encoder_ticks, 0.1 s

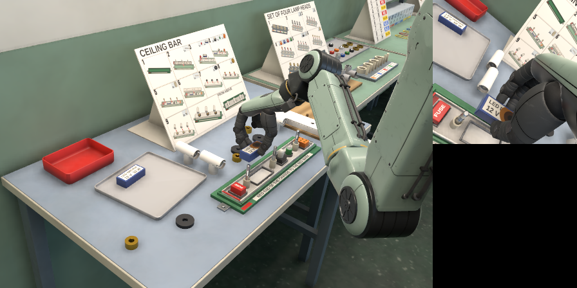R joints 48 3 110 25 -85 -41, 461 -277 105, 0 0 -100, 100 -6 0, 27, tips 20 33 148, 30 79 150, 8 79 150, -13 49 71. Torso joints 729. Base. Camera 57 527 624, 47 -73 -50, -82 -57 7
2597,2081,3297,2334,1079,1583,27,20,33,148,30,79,150,8,79,150,-13,49,71,729,0,0,2048

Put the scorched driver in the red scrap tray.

2521,2098,3278,2299,1107,1648,13,21,47,145,29,72,148,7,71,147,-13,50,68,729,0,0,2048
